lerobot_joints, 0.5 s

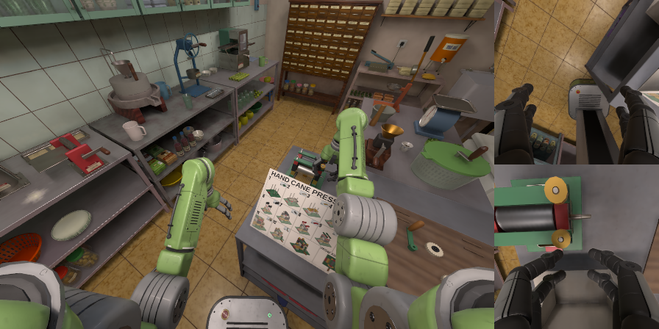R joints 15 19 85 6 54 -140 162, 576 -326 172, 0 0 -100, -54 -84 0, 37, tips 19 -28 147, 18 26 147, -18 25 147, -18 -26 146. L joints -8 -35 91 58 115 153 -147, 435 148 88, 0 0 -100, 0 -100 0, 126, tips 18 74 147, 18 -74 147, -18 -74 147, -18 74 147. Torso joints 680. Base. Camera 114 0 708, 69 1 -72, 1 -100 0
{"right_j1.pos": 14.6, "right_j2.pos": 18.6, "right_j3.pos": 84.7, "right_j4.pos": 5.6, "right_j5.pos": 53.9, "right_j6.pos": -139.6, "right_j7.pos": 161.9, "right_grip.pos": 30, "right_thumb_x.pos": 18.5, "right_thumb_y.pos": -27.5, "right_thumb_z.pos": 146.7, "right_index_x.pos": 18.4, "right_index_y.pos": 26.0, "right_index_z.pos": 147.1, "right_middle_x.pos": -18.4, "right_middle_y.pos": 24.9, "right_middle_z.pos": 146.5, "right_ring_x.pos": -18.4, "right_ring_y.pos": -25.6, "right_ring_z.pos": 146.4, "left_j1.pos": -7.9, "left_j2.pos": -34.9, "left_j3.pos": 91.3, "left_j4.pos": 58.4, "left_j5.pos": 115.5, "left_j6.pos": 153.2, "left_j7.pos": -146.6, "left_grip.pos": 100, "left_thumb_x.pos": 18.4, "left_thumb_y.pos": 74.0, "left_thumb_z.pos": 146.6, "left_index_x.pos": 18.4, "left_index_y.pos": -74.1, "left_index_z.pos": 146.5, "left_middle_x.pos": -18.4, "left_middle_y.pos": -74.1, "left_middle_z.pos": 146.5, "left_ring_x.pos": -18.4, "left_ring_y.pos": 74.1, "left_ring_z.pos": 146.5, "t1.pos": 679.9, "forward.pos": 0.0, "left.pos": 0.0, "turn_left.pos": 0.0}

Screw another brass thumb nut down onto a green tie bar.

{"right_j1.pos": 14.5, "right_j2.pos": 19.4, "right_j3.pos": 85.2, "right_j4.pos": 4.7, "right_j5.pos": 54.4, "right_j6.pos": -140.3, "right_j7.pos": 162.4, "right_grip.pos": 31, "right_thumb_x.pos": 18.5, "right_thumb_y.pos": -27.8, "right_thumb_z.pos": 146.6, "right_index_x.pos": 18.4, "right_index_y.pos": 27.4, "right_index_z.pos": 146.1, "right_middle_x.pos": -18.4, "right_middle_y.pos": 27.7, "right_middle_z.pos": 146.5, "right_ring_x.pos": -18.4, "right_ring_y.pos": -27.9, "right_ring_z.pos": 146.4, "left_j1.pos": -7.9, "left_j2.pos": -34.9, "left_j3.pos": 91.3, "left_j4.pos": 58.4, "left_j5.pos": 115.5, "left_j6.pos": 153.2, "left_j7.pos": -146.6, "left_grip.pos": 100, "left_thumb_x.pos": 18.4, "left_thumb_y.pos": 74.0, "left_thumb_z.pos": 146.6, "left_index_x.pos": 18.4, "left_index_y.pos": -74.1, "left_index_z.pos": 146.5, "left_middle_x.pos": -18.4, "left_middle_y.pos": -74.1, "left_middle_z.pos": 146.5, "left_ring_x.pos": -18.4, "left_ring_y.pos": 74.1, "left_ring_z.pos": 146.5, "t1.pos": 679.9, "forward.pos": 0.1, "left.pos": 0.0, "turn_left.pos": 0.0}
